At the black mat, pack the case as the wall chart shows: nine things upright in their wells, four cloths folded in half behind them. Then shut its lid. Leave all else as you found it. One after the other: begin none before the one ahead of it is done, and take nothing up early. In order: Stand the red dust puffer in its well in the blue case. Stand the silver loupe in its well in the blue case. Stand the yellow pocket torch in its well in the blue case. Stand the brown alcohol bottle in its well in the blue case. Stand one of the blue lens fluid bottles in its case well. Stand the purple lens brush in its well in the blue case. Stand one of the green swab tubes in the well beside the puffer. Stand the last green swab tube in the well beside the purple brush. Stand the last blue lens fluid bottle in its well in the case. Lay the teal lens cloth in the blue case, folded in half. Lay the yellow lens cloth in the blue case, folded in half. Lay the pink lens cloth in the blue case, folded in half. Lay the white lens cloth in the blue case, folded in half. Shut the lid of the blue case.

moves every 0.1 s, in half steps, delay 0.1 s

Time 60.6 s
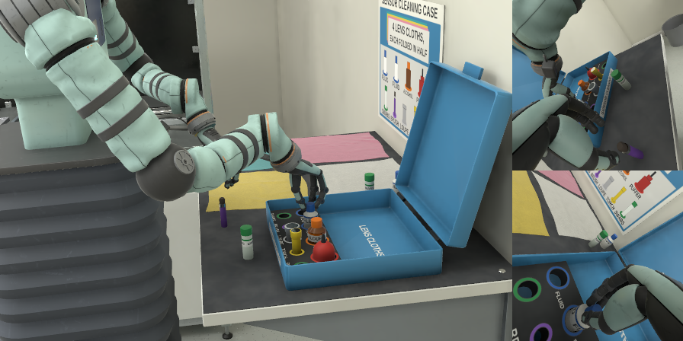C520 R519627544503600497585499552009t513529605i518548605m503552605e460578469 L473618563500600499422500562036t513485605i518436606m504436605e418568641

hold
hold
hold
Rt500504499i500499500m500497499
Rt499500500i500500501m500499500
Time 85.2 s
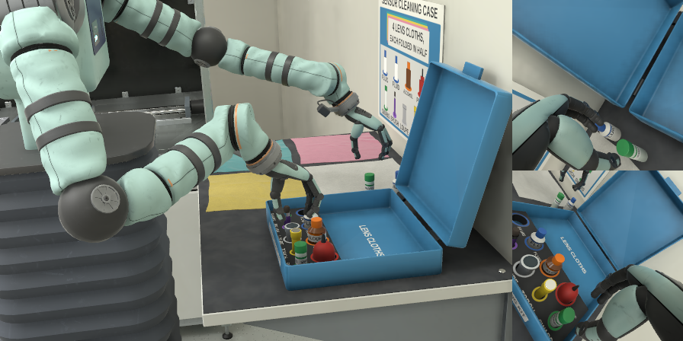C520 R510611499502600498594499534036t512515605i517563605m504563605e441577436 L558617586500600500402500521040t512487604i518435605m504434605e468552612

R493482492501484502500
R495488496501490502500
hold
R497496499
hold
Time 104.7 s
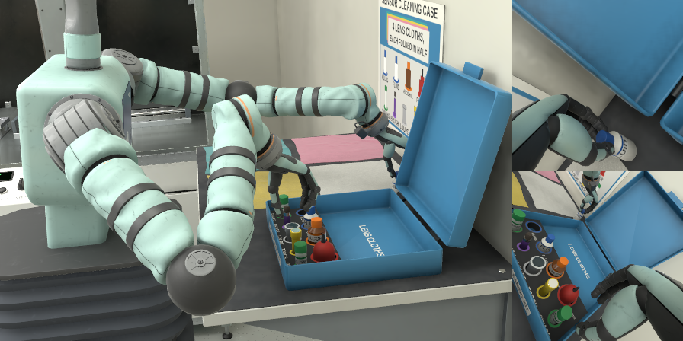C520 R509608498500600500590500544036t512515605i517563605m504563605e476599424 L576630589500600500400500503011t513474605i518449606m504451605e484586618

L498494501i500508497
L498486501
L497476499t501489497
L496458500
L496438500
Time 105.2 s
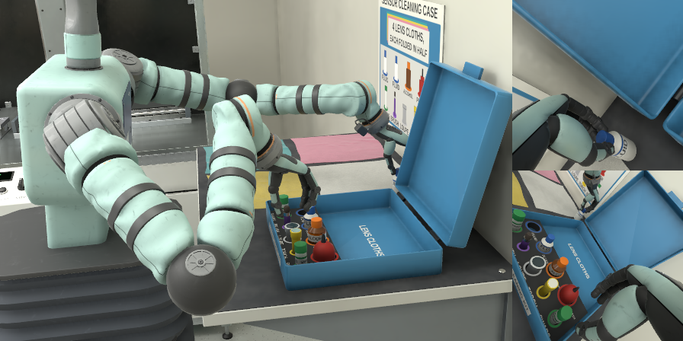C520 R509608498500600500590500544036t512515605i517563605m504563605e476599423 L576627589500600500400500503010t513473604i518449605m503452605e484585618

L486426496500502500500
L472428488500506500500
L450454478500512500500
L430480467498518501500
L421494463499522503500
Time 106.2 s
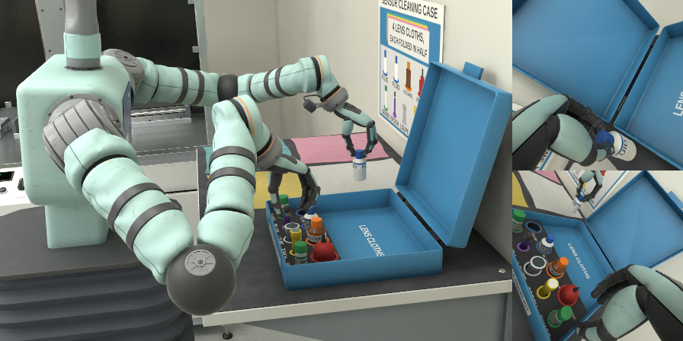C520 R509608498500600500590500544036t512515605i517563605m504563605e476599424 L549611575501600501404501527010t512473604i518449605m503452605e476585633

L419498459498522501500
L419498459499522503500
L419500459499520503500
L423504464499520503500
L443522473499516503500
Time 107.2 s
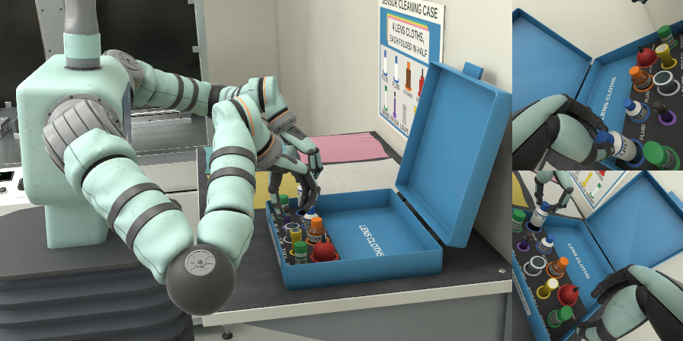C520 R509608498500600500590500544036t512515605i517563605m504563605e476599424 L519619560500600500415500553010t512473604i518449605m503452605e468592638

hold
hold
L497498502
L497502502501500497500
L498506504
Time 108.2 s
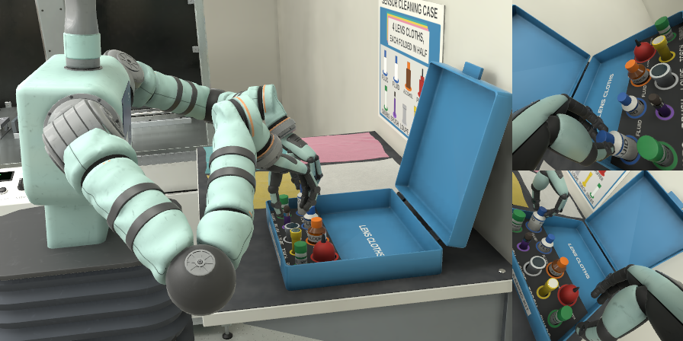C520 R509608498500600500590500544036t512515605i517563605m504563605e476599424 L519624561502600500415502553010t513473604i518449605m503452606e466595638

L497512499
L497512499
L498508501
L498504501
hold
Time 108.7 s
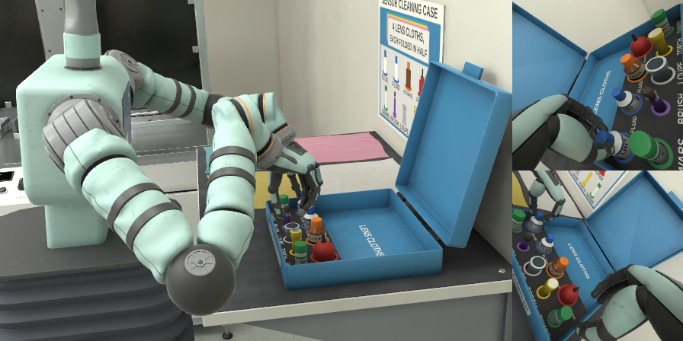C520 R509608498500600500590500544036t512515605i517563605m504563605e476599424 L518628561502600500415502553010t513473604i518449605m503452606e465598638

hold
hold
Lt501494499i499504499m500501499
Lt501500500i500501500m500501500
Lt500501500i500499500m500499500
Lt500501500i500498500m500498500
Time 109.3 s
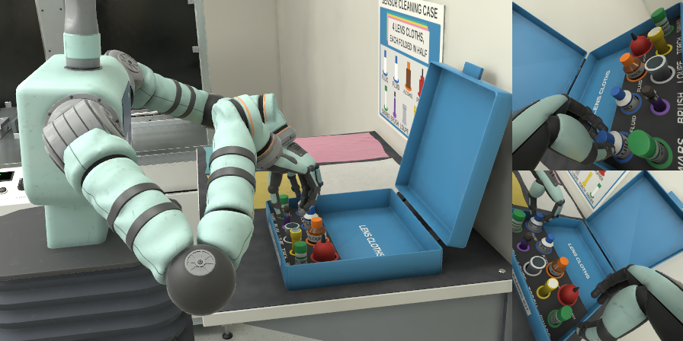C520 R509608498500600500590500544036t512515605i517563605m504563605e476599424 L518628561502600500415502553012t513475605i518448606m503452606e465598638

Lt500502500i500498500m500497500
Lt500503500i500497500m500496500
Lt500508500i500492500m500489500
Li500492500m500488500
hold
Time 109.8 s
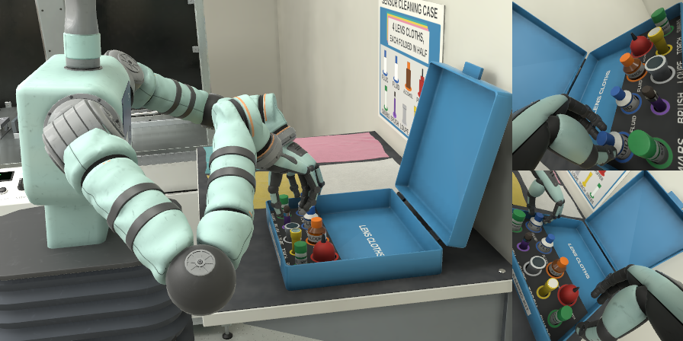C520 R509608498500600500590500544036t512515605i517563605m504563605e476599424 L518628561502600500415502553024t513480605i518442606m503444606e465598638

hold
hold
Lm500500499
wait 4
R498498508 L497490499
R499498519500502500500i500501500m500501500 L497480499
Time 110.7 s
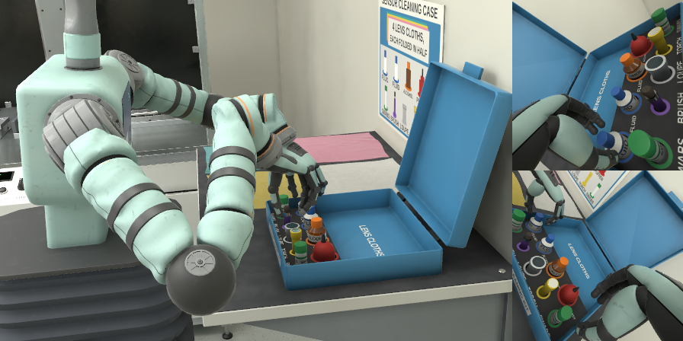C520 R509608498500600500590500544036t512515605i517563605m504563605e476599424 L518628561502600500415502553033t513484605i518438606m503438605e465598638

R505500536500508500500 L498464501
R510502552500512500500i500502500 L499452505i500499500
R512502565502514499500e551498563 L502450524500496500500
R512502572502514499500t500499499m500501500e552500574 L506456543500490500500t500501500i500498500m500499500
R510504577500514500500e550494578 L507472556500488500500
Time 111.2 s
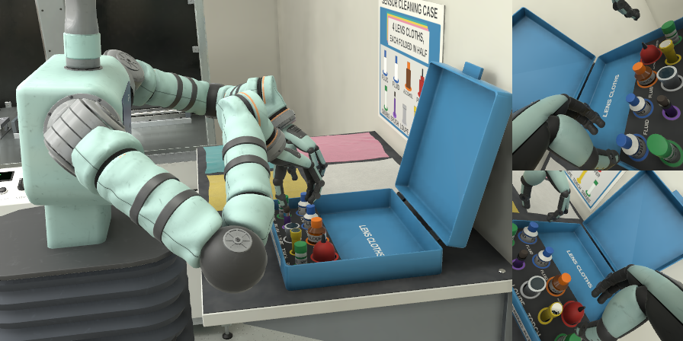C520 R512609511500600500594500535037t512515605i517565605m504564605e486598434 L519617564502600500414502551033t513484605i518437606m503438605e467592640

R512504576500516500500t500498500i500501500m500501500e544492579 L509488567500486500500t500502500m500498500
R511502575502516499500e536492578 L509496571501484502500
R511504575502516499500m500501500e530492580 L511498570501484502500t500502500i500499500
R513504574502514499500i500501500e524492581 L511498567500484500500m500499500
R513502574502514499500t500499500i500501500m500502500e518492579 L510498568500484500500t500502500i500498500m500498500
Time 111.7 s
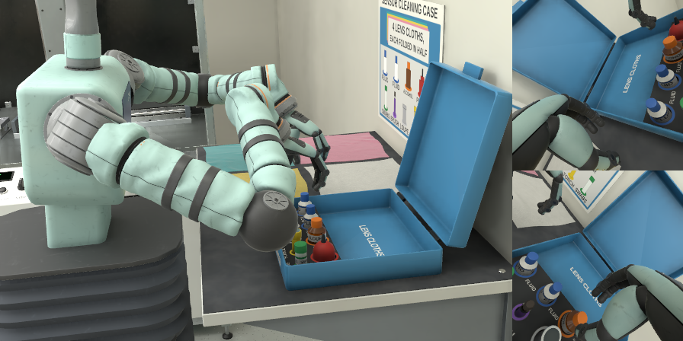C520 R516611532500600499598500520041t512513605i517566605m504566605e498594456 L523615582501600500407501538037t513486605i518436606m503436605e459586650

R513504574502516499500e514492580 L510498568500484500500
R513504574502516499500i500501500e507492579 L510496568500486500500t500502500
R512504572502516499500e501494578 L511496567501486502500i500498500
R512502572502514499500t500499500i500502500m500501500e497494578 L511496567501484502500t500502500m501498500
R512504572503514501500i500501500e495486575 L511496567502484499500
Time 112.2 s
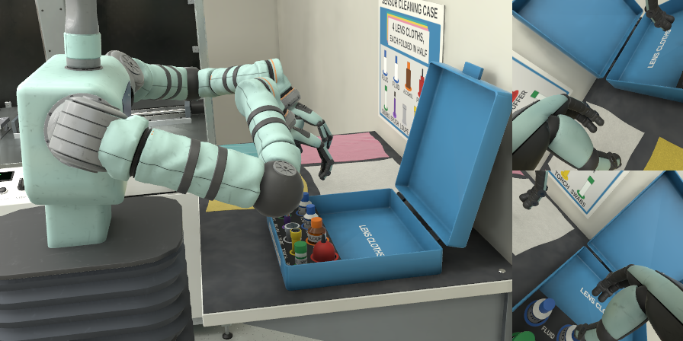C520 R521613553500600499600500505043t512512605i517567605m504567605e502591478 L526615602500600499403500524041t513488605i518434606m503434605e450583656

R511504570503516501500t500498500i500501500e499464570 L510498566502484499500t500502500i499498500m500498500
R509502564503514498500e501450562 L509496559500486500500m500499500
R509502555503512498500e496462553 L506496550500488500500
R507500535503508501500 L504496535502492499500
R502498520503504501500 L502498520503494501500
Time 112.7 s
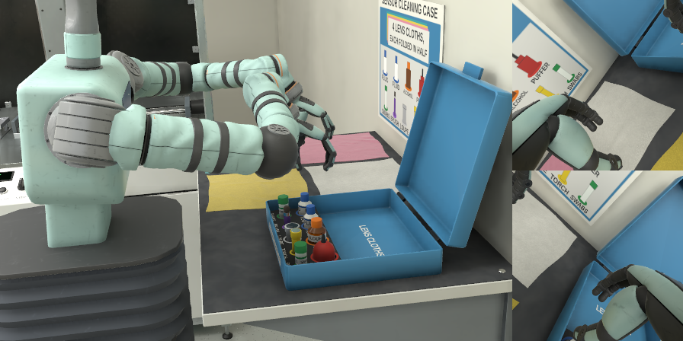C520 R524615571500600499600500492045t512510605i517568605m504568605e501581498 L529615619500600499401500511045t513490605i517432606m504432605e443579660

R500496507
L499496498500500500500
R498498497
hold
hold
hold
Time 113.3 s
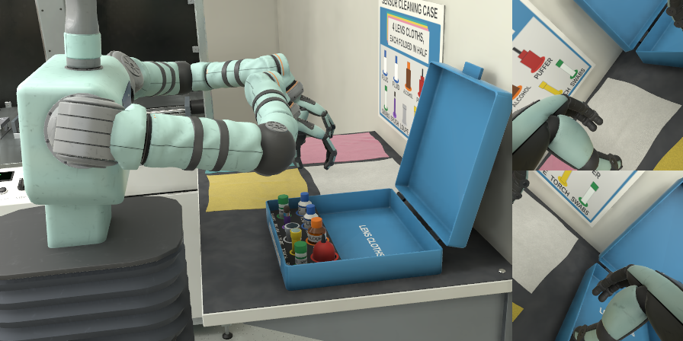C520 R525615573500600500600500491045t512510605i517568605m504568605e500581501 L529616621500600500400500510045t513490605i517432606m504432605e443579660

R500496496 L498496497
hold
hold
L498496497
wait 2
B500503501
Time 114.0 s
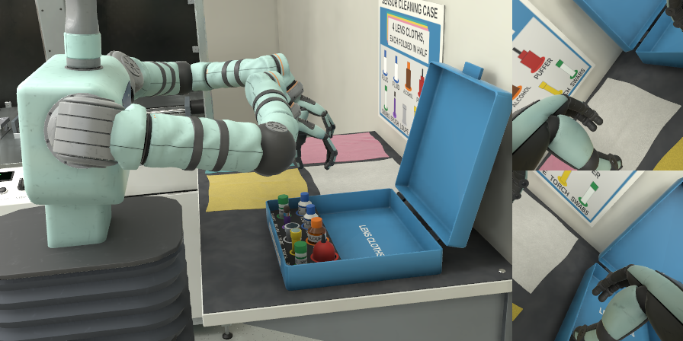C520 R525615573500600500600500491045t512510605i517568605m504568605e500581500 L529616620500600500400500510045t513490605i517432606m504432605e443579660

B498511504
B495522509
R494496506 B493533513
B491544517
B489552521
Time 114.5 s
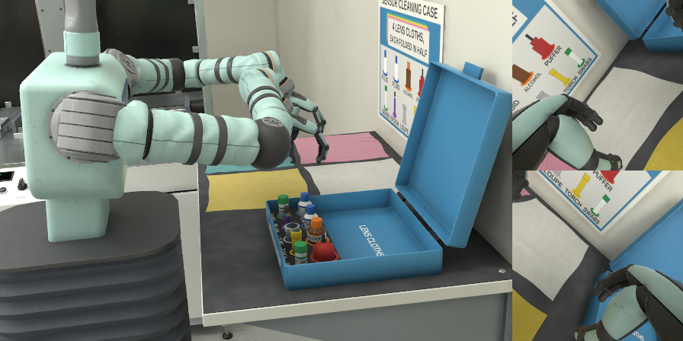C520 R520615587500600501600500494045t512510605i517568605m504568605e498581511 L523615634500600500400500507045t513490605i517432606m504432605e436579670

B487557523
B486561524
B486562524
B487560524
B488557523
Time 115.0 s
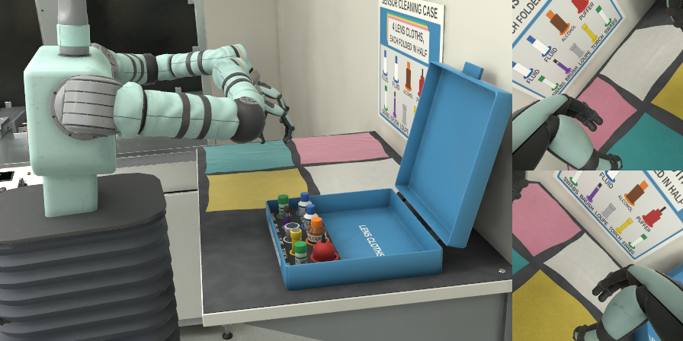C520 R502615629500600500600500503045t512510605i517568605m504568605e488581550 L501616676500600500400500498045t513490605i517432606m504432605e412579702

B489551521
B490544518
B493534513
B495523509
B497511505
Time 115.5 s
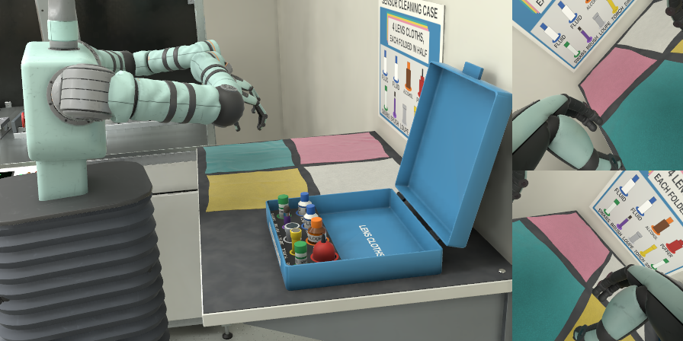C520 R486615659500600500600500510045t512510605i517568605m504568605e477581580 L482616706500600499400500491045t513490605i517432606m504432605e391579727

hold
hold
hold
hold
hold
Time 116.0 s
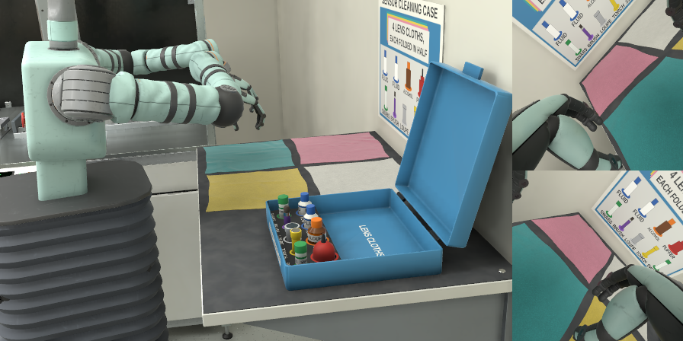C520 R486615659500600501599500510045t512510605i517568605m504568605e476581583 L481615706500600500400500490045t513490605i517432606m504432605e388579729

hold
L500496496
hold
hold
R498500497 L499500498
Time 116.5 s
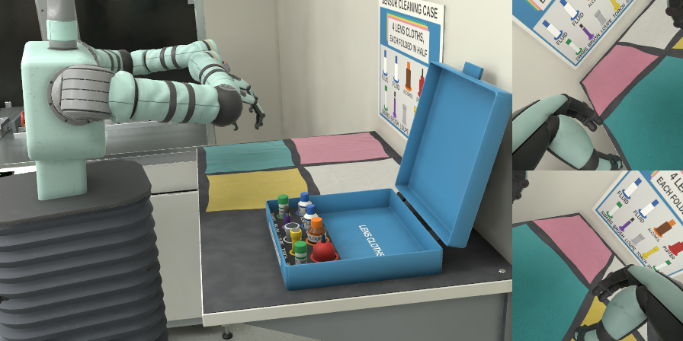C520 R486615660500600500599500510045t512510605i517568605m504568605e476581583 L481615707500600500400500490045t513490605i517432606m504432605e388579730

R497504499 L497504499
R497510499 L497510499
R499514498 L499514498
R499522498 L499522498
R499530498 L499528498
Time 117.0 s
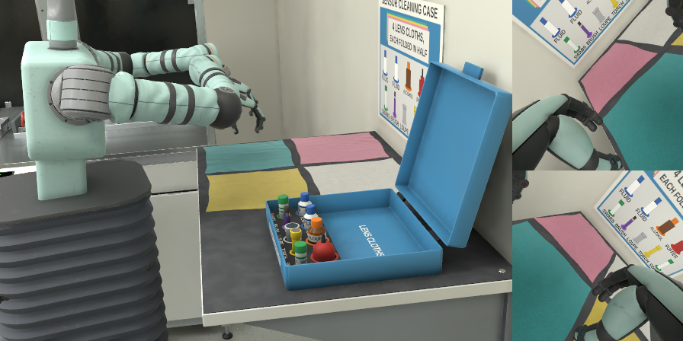C520 R486619660500600500599500510045t512510605i517568605m504568605e475582583 L481619707500600500400500490045t513490605i517432606m504432605e388581729

R499534498 L500532500
R499536498500502500500 L500536500
R497538499 L500538500
R497536499 L500538500
R499536498 L499536498
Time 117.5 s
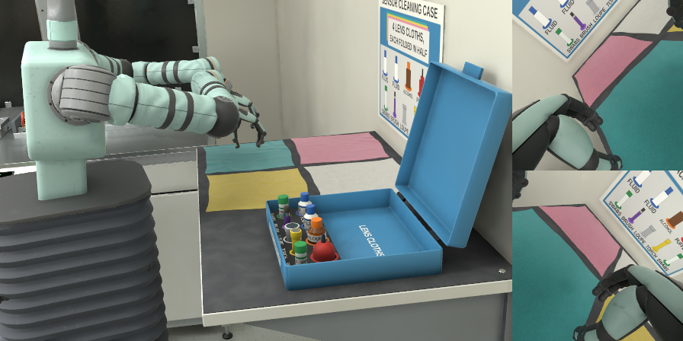C520 R486630660500600500600500509045t512510605i517568605m504568605e473588583 L481630708500600500400500490045t513490605i517432606m504432605e387586728

R499538498 L498536497
R499534498 L499534498
R499530498 L499530498
R498526497 L498524497
R498518497 L499518498
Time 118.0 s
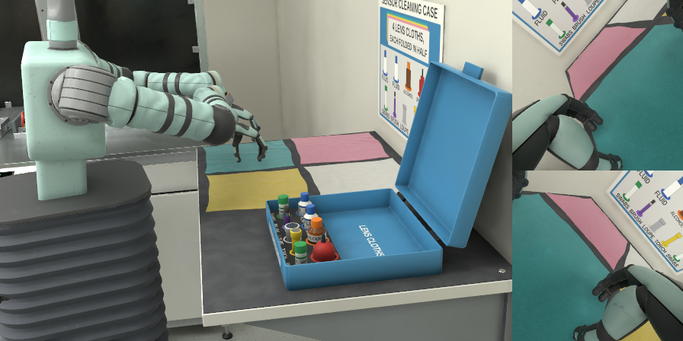C520 R486640661500600500600500509045t512510605i517568605m504568605e471592583 L481640708500600500400500491045t513490605i517432606m504432605e387592726

R498510497 L499510498
R498506497 L498504497
L498500497
hold
L499498498
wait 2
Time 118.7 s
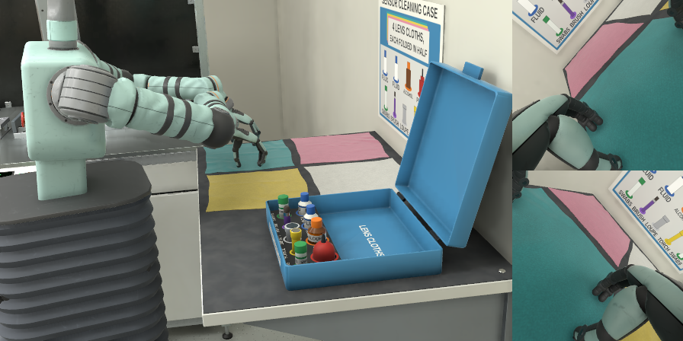C520 R486643660500600500600500509045t512510605i517568605m504568605e470594583 L481643708500600500400500490045t513490605i517432606m504432605e387594725

R499498498
R499500498 L499500498i501500499
Rt501500500
Ri500501500
Rt501502500i500498500m500498500 Lt500498499i500502500m500502500
Rt501508499i500495500 Lt501492499i499505500
Rt501516498i500490499m500495500 Lt501483497i499511499m500505499
Rt502522496i500486498m500493499 Lt501479496i499513498m500508499
Rt502520495i500486497m500492498 Lt501482496i500512498m500509499
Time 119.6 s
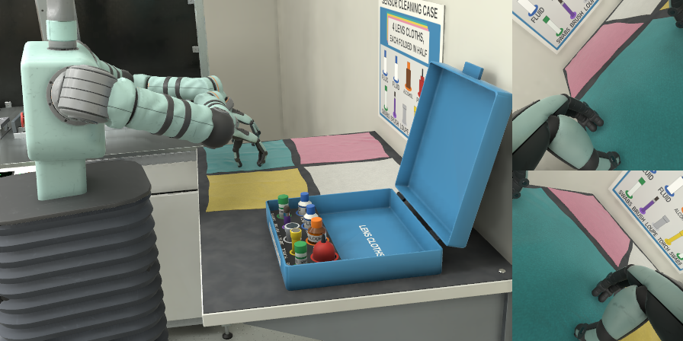C520 R486643661500600500600500509038t513516604i517565605m504567605e470594583 L482643708500600500400500490036t513483604i517437605m504433605e387594725

Rt499492502i500504501m500498501 Lt500492498i500507499m500508499
Rt499485503 L496498498t499515503i501491502m500499501
R498498497
Ri500506501 Lm500495502
Rt500495500i500504500m499502501 Li500494501
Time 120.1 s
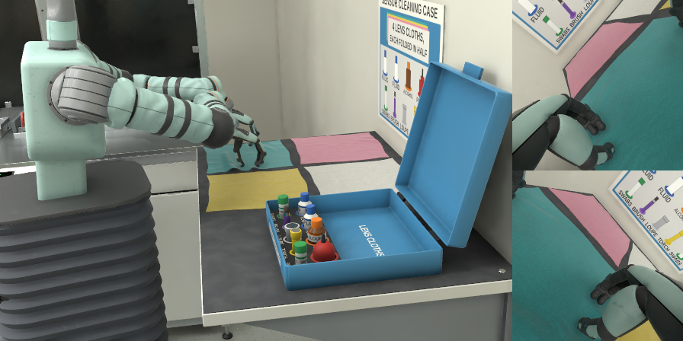C520 R486643661500600500600500509032t513518604i517562605m504563605e470594583 L481643708500600500400500490026t513479603i518441605m504438604e387594725

Rt500496500i500504500 Lt500504501i500495501m500496502
Lt500502500m500496501
Rt500502500i500499500m500499500 Lt500498500i500499500m500498501
Rt500509499i500495499m500498499 Li500501500m500500501
Rt501519496i500488498m500494498 Lt500495500i500502500m500501500
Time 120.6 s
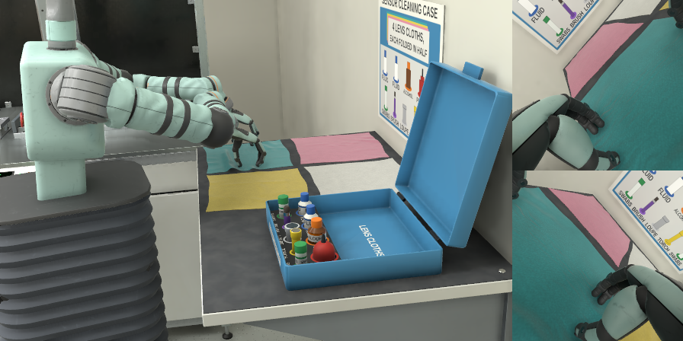C520 R486643661500600500600500510038t513514604i517565605m503563605e470594583 L481643708500600500400500490035t513485604i518437605m504438605e387594725

Rt502527493i500483497m500492498 Lt501491498i500506499m500502499
Rm500493498 Lt501487498i500508499m500504499
Rt501514495i500489497m500493499 Lt501482495i500512497m500506498
Rt498483505i500509502m500504502 Lt501483495i499514496m500507498
Rt498481506i500508503m500503503 Lt502483494i499515496m500508498
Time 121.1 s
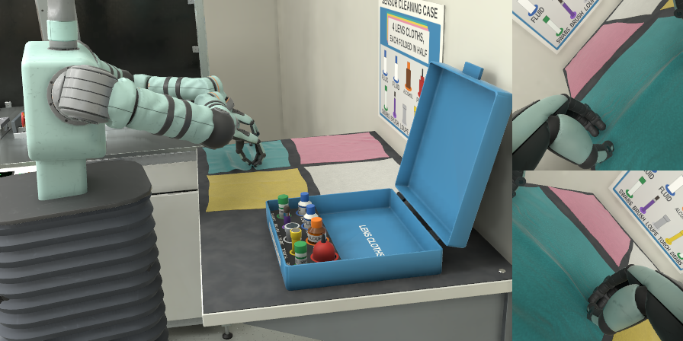C520 R486643660500600500600500509000t514539599i518550603m503553603e470594583 L482643708500600500400500490012t514469601i518445604m504443604e387594725

Rt498482505i500510503 Lt501491497i500508498
Rt500493502m500502502 Lt498516506i501491504m500497503
Rt500500501i500502501m500499501 Lt498516506i501491504m500497503
Rt501507499i500498500m500499500
Rt501513497i500493498m500497499 Lm500498501
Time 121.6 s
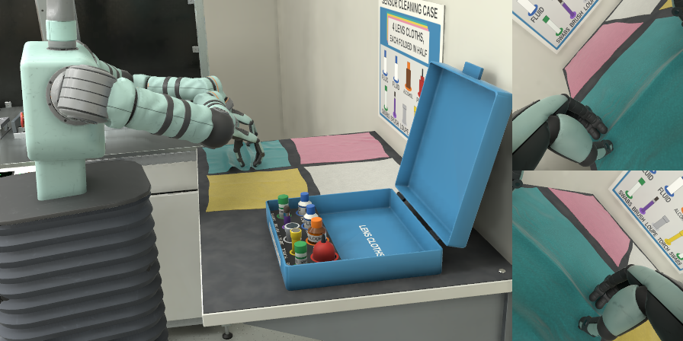C520 R486643660500600500600500509022t513522605i518557605m503556605e470594583 L481643708500600500400500490013t513473604i518448605m504446605e387594725

Rt501516495i500491497m500496498 Lt500503501i500496501
Rt501510497i500493498m500497499 Lt500503501
Rt499492502i500503501m500501501 Li500495501
Rt499490503 Lt500498500i500501500m499500500
Rt500500501i500499500m500498500 Lt501492498i500505499m500502499
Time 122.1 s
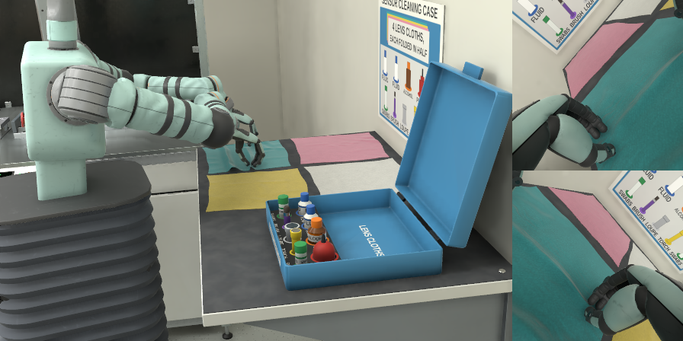C520 R486643660500600500600500509009t513531602i518551604m503554604e470594583 L482643708500600500400500490017t513475605i518446605m504445605e387594725

Rt502515495i500491497m500495498 Lt501487497i500508498m500504499
Rt502521492i499487496m500493498 Lt501487496i500508497m500504499
Rt502519492i499488496m500492498 Lt501485494i499511496m500506498
Rt502515493i499489496 Lt502485493i499511496m500507498
Rt502516492i500488495m500495498 Lt502485493i499511496
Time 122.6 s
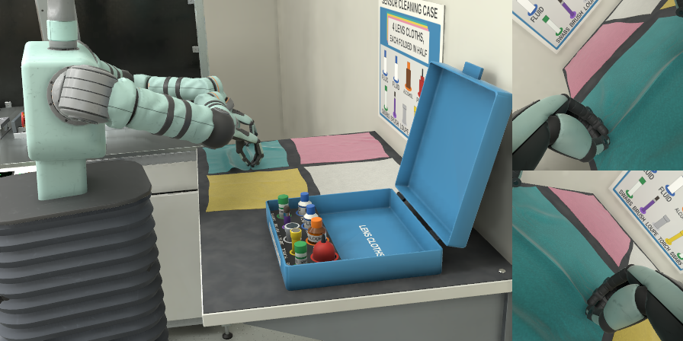C520 R486643661500600500600500509000t513537601i517547603m503548603e470594583 L482643708500600500400500490000t513462601i518453603m503451603e387594725

Rt502517492i500487495 Lt502486493i499512495m500504499
Rm501495499 Lt502486493i499513495m500504499
Rm501495499 Lt503485493
Rt503518491i498487494 Li501514494m501504499
Rm500494498 Lt504484492i501515494m501504499
Li500515493
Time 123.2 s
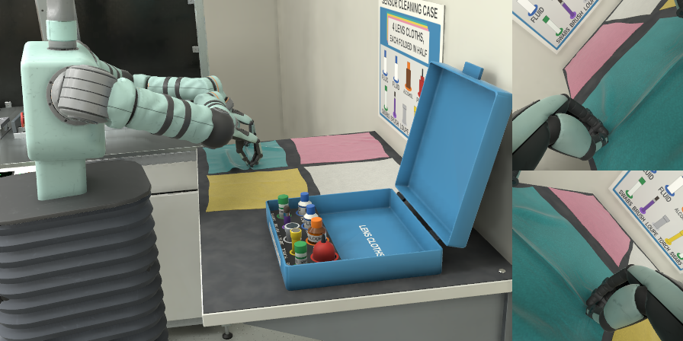C520 R486643661500600500600500509000t513538602i517546604m504546604e470594583 L481643708500600500400500490000t513460601i518454604m504455603e387594725

Lt502484492m500504499
Rt503518491 Li496513494m500505498
Ri501487495 Lt503484492
hold
R501500497499500498500t502516492i501488495 Li497514493
R499500498500500493500t502513494i501491496m500497498 L497502499501500495500t502489495i497511495m500503499
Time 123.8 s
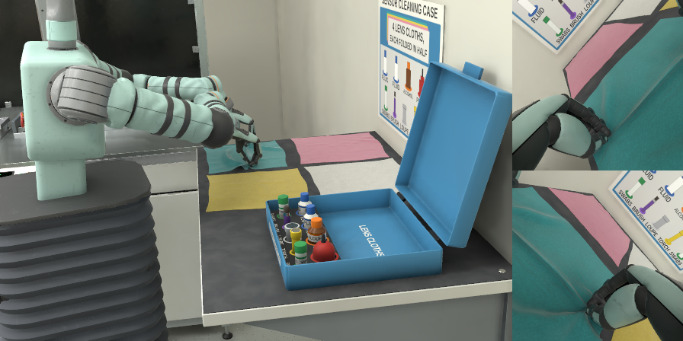C520 R486643660500600500600500509000t513538602i516545604m503545604e470594583 L481643708500600500400500490000t513459601i520456604m504456603e387594725

R495500499501500490500t501511496i500492497m500498499 L493502500503500489500t501500500i498503498m500499500
R491502496502500487500t500507497i500495498m500499499 L490502499502500487500t501511503i500495501m500494502
R489502497501500486500t499499500i500501500m500503501 L487504498502500487500t501512503m500496502
R489502497t499487502i501509501m500510502 L489502497t501519503i500489501m500490502
R491502496498500501500t499490503i501505502m500505502 L490500499500500500500t500513503i500494501m499496501
